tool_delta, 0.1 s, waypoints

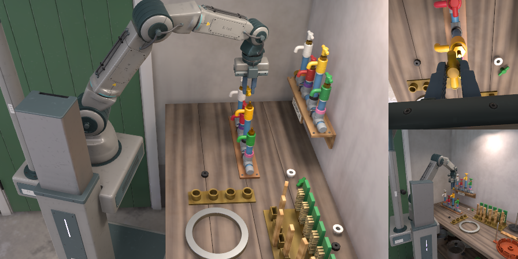R 198 836 1210, 0 100 0, 100 0 5, 18. Base. Camera 1898, 1 64 76, 100 -1 0

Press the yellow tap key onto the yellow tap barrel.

R500499500500500501483 B500500500
